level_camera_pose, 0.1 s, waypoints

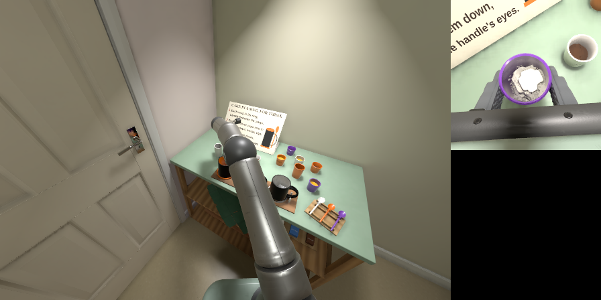R 90 550 755, 56 76 32, 49 1 -87, 51. Camera 667, 0 63 78, 100 0 0
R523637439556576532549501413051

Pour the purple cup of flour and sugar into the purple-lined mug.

R523634431554579528545500411041
